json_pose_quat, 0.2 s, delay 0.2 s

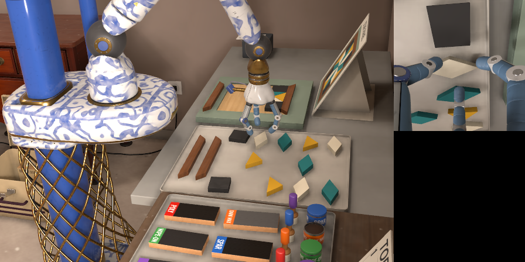R 470 105 848, 1 1 -100, 64 77 1, 55, tips 0 -36 147, 31 18 147, -31 18 147. Base. Camera 718 -1303 1594, -27 84 -46, 96 27 -7
{"arm": {"position": [0.470, 0.105, 0.848], "rotation": [0.001, 0.340, 0.940, 0.003], "gripper": 0.055, "thumb": [0.000, -0.036, 0.147], "index": [0.031, 0.018, 0.147], "middle": [-0.031, 0.018, 0.147]}, "base": [0.000, 0.000, 0.000]}

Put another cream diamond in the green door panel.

{"arm": {"position": [0.473, 0.089, 0.843], "rotation": [0.005, 0.309, 0.951, 0.001]}}
